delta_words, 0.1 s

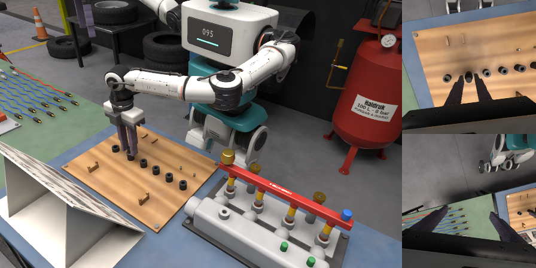R -442 343 1142, 0 100 0, 54 0 -84, 128. L -218 606 722, 0 100 0, 82 0 -57, 32. Base. Camera 651, 2 60 80, 100 -4 0

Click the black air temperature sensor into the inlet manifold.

L right 0 tipaway 0 close 32
